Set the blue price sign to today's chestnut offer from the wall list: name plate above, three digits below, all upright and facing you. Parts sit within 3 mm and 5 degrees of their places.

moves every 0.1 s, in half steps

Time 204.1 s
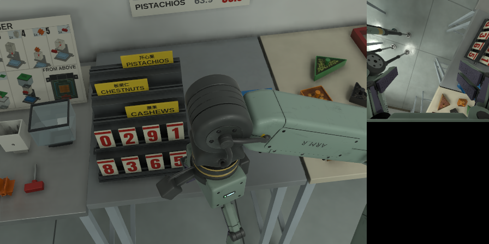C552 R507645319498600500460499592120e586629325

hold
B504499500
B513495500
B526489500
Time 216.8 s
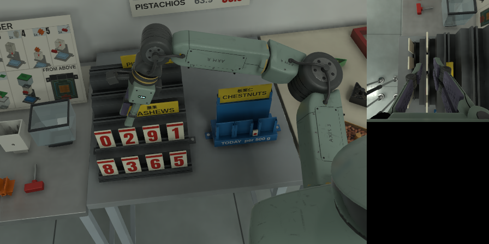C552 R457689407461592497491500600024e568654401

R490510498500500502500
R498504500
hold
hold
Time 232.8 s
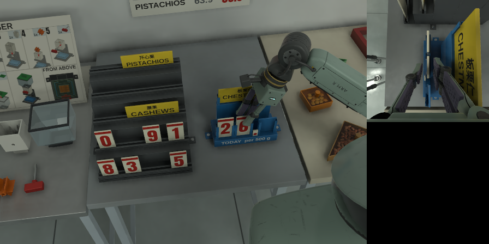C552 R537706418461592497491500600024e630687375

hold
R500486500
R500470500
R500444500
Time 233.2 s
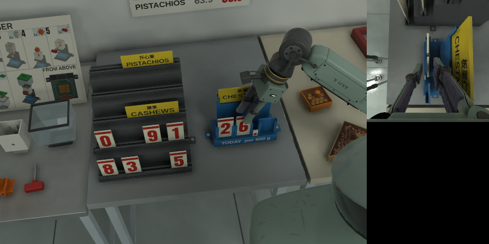C552 R537702418461592497491500600024e630685375

R496424499
R470430485
R440450469
R416478459
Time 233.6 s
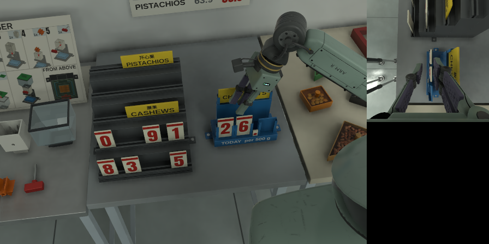C552 R529689414461592497491500600024e625676379

R408500456
R405516451
R405520451
R405524451
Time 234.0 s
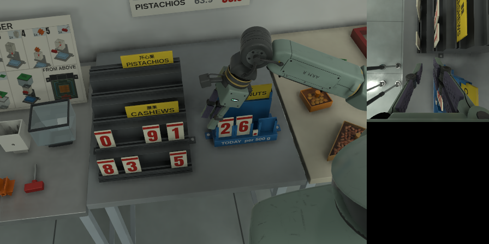C552 R509692404461592497491500600024e616671387

R407528453
R414532457
R424534460
R448530473
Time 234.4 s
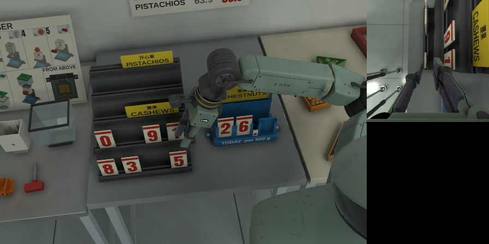C552 R492699395461592496491500600024e603668394

R470524485
R489512496
hold
hold
hold
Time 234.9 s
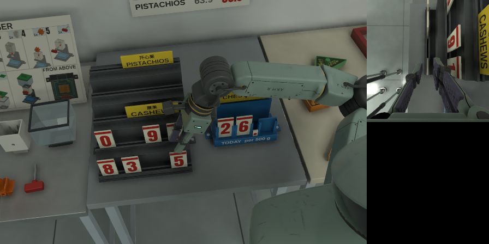C552 R489701394461592496491500600024e600669396

R502510500
R502522500
R500538500
R500544500
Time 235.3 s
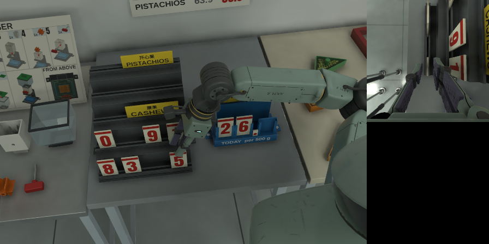C552 R489707394461592496491500600024e601671396

R500538500
R502524500500500500476
R500514500
R500508500
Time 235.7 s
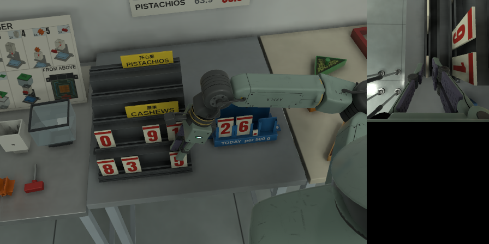C552 R489712394461592496491500600015e602674396

hold
hold
hold
hold
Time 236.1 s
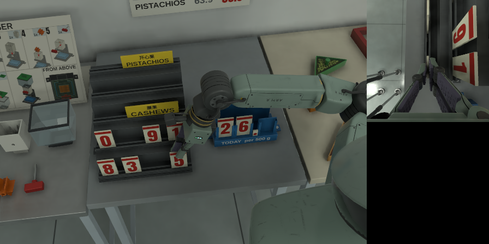C552 R490712394461592496491500600004e602674396

hold
R500486500
R500468500
R506440503
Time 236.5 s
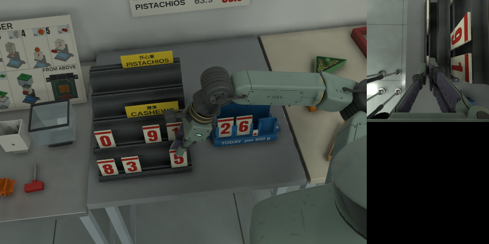C552 R490707394461592497491500600004e602672396

R517418507e501468494
R544414518e523476484
R571426526e543486473
R589438536e559500465
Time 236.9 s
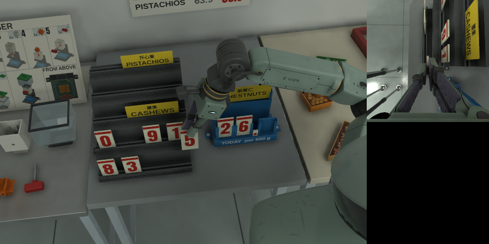C552 R500690398461592497491500600004e606667392

R597450537
R599460537
R603464540
R606468543
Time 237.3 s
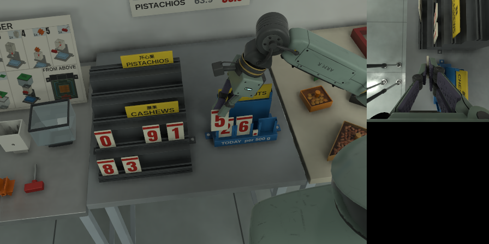C552 R521682406460592497491500600004e619669384

R605472540498500498500
R609478541e552486446
R605486540e551478442
R603498540e547476439
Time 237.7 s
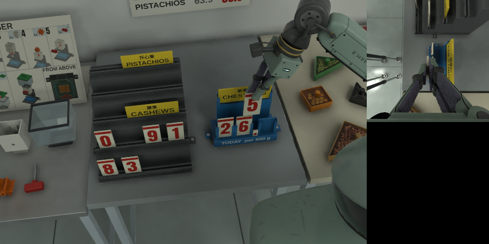C552 R543678415461592496491500600004e629668374

R591508536e537490452
R563518525
R532522514
R511518504
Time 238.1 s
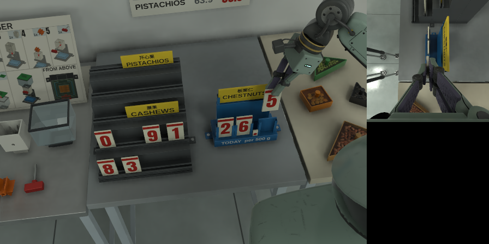C552 R555681420461592496491500600004e635668367

hold
R500500500
hold
R500504500
R500522500
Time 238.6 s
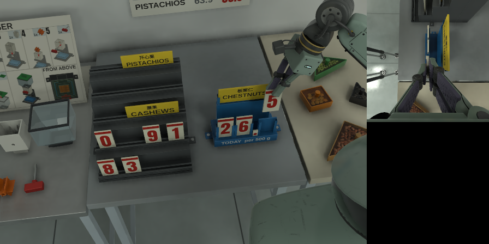C552 R555682419461592496491500600004e635669367

R498540500
R498544500
R500536500
R500526500
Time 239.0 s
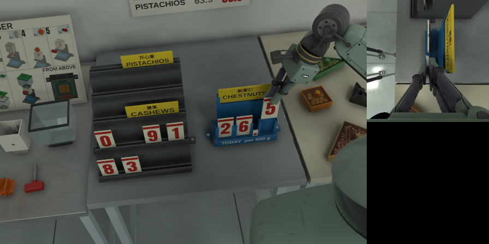C552 R554690419461592496491500600004e637674366

R500520500
R500518502
R502522502502500500500
R500532502
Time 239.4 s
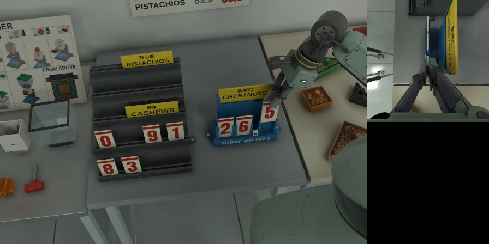C552 R554694420461592497491500600004e637677365

R500542500
R500546500
R500544500
R500534500
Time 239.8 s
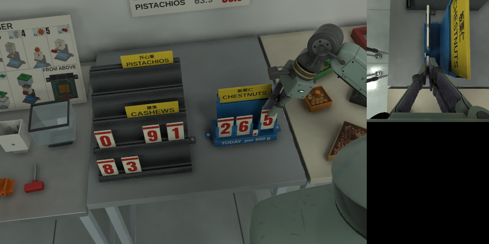C552 R554703420461592497491500600004e638682364

R500522500
R500510500
hold
hold
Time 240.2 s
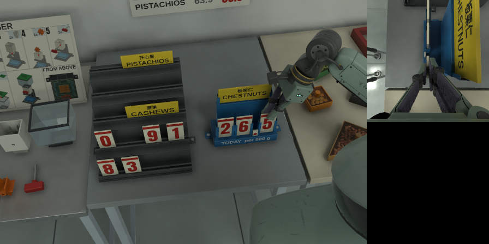C552 R554706420461592497491500600004e639684364

R500500500500500500518
hold
hold
hold
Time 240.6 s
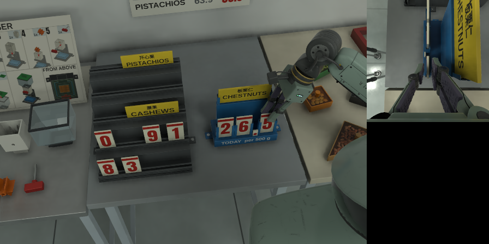C552 R554706420461592497491500600021e639684364

hold
hold
R500498500
R500488500
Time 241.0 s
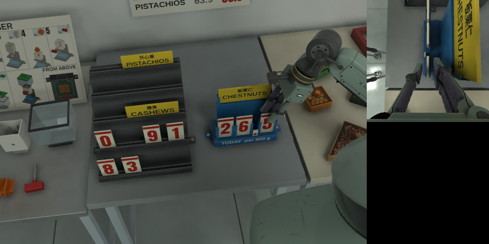C552 R554706420461592497491500600024e639684364

R500472500
R502444500
R505422495500500500540
R516410478500500500540
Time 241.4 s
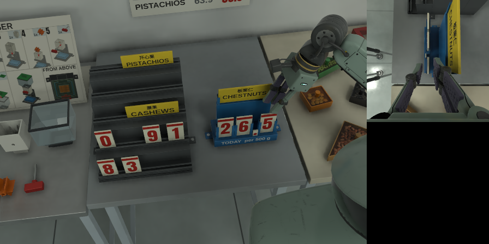C552 R555693419461592497491499600025e638678365

R529410460500500500540e511448473
R543414449500500500540e522432445
R548422443498500500540e524432433
R546428443498500500540e521430424
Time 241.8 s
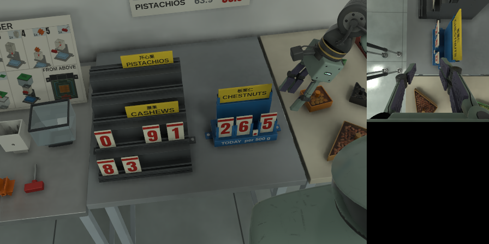C552 R564676408461592497491499600057e642665355

R541438448498500500540e515448436
R531456461498500500540e510470455
R521474475498500500540
R510490490500500500540
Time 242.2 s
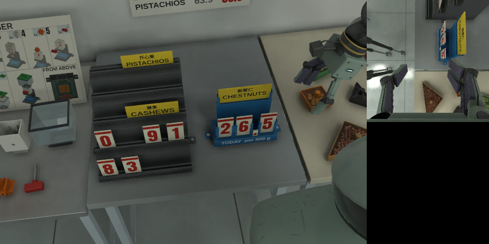C552 R570668401461592497492500600092e644658345

R502498498500500500532
R500500500
hold
hold
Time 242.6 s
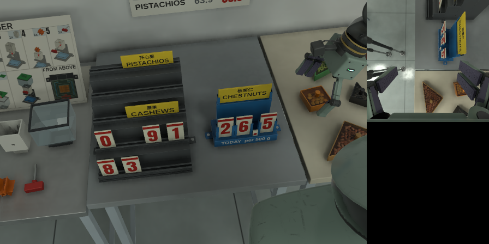C552 R570667401461592497492500600120e644658344

hold
hold
hold
hold
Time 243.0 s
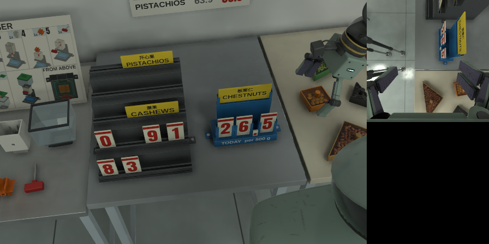C552 R570667401461592497492500600120e644658344

hold
hold
hold
